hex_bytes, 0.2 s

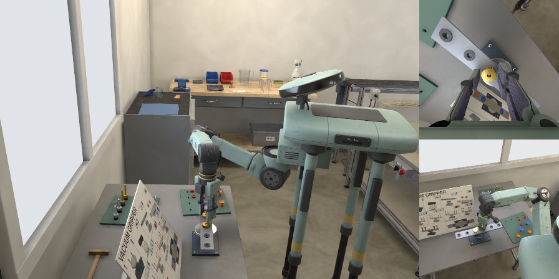R 15 739 1145, 0 100 0, 70 0 -71, 36. Base. Camera 860, 1 36 93, 100 -4 0

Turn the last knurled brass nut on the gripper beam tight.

8008008007FB803352FF9800800800
